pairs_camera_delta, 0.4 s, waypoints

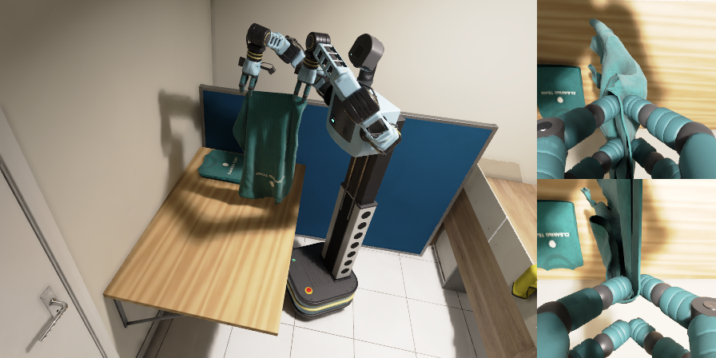R -88 -356 1308, -25 73 64, -19 61 -77, 1, tips 18 -4 129, 19 13 132, -19 8 130, -19 -4 127. L 121 -320 1286, -24 73 64, -19 61 -77, 0, tips 19 4 132, 19 -11 132, -19 -7 132, -19 9 131. Base. Camera 1259, 8 -78 -62

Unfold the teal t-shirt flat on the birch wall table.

R: position x=+2 y=-6 z=+6 rotation rx=-0.4 ry=+0.0 rz=+0.0 grip=-1 thumb thumb_x=+0 thumb_y=+6 thumb_z=-3 index index_x=+0 index_y=-9 index_z=-3 middle middle_x=+0 middle_y=-5 middle_z=-2 ring ring_x=+0 ring_y=+6 ring_z=-3 | L: position x=+2 y=-6 z=+6 rotation rx=-0.3 ry=-0.1 rz=+0.1 thumb thumb_x=+0 thumb_y=-31 thumb_z=-23 index index_x=+0 index_y=+44 index_z=-36 middle middle_x=+0 middle_y=+42 middle_z=-37 ring ring_x=+0 ring_y=-42 ring_z=-35 | base forward=+0 left=+0 turn_left=+0.0
